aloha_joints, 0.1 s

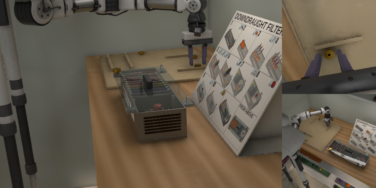R joints -44 89 93 80 91 87 54, 835 40 830, 0 0 -100, -100 1 0, 40. Torso joints 602. Base. Camera 393 -1544 1232, 12 94 -30, 99 -15 -6
[-0.768, 1.545, 1.615, 1.401, 1.592, 1.521, 0.942, 0.37, 0.602, 0.000, 0.000, 0.000]

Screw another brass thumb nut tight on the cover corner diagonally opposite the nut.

[-0.768, 1.533, 1.627, 1.400, 1.602, 1.505, 0.942, 0.37, 0.602, 0.000, 0.000, 0.000]
